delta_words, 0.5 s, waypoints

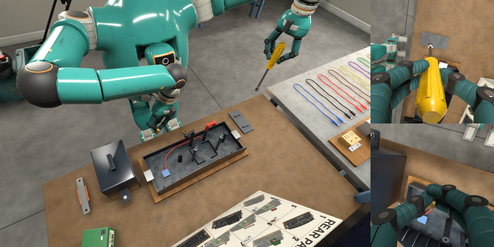R -73 585 373, -28 95 -11, 65 27 71, 0, tips 0 -7 145, 12 0 143, -12 11 146. L 331 378 535, 0 100 0, 61 0 -79, 13, tips 0 16 145, 12 -12 145, -12 -16 146. Base. Camera 742, 5 83 55, 100 -6 0

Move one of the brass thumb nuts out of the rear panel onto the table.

R left 16 down 74 away 4 tipaway 0t500507497i500499499m500486494 L right 0 close 13t500481491i500512495m500519492 B500500500
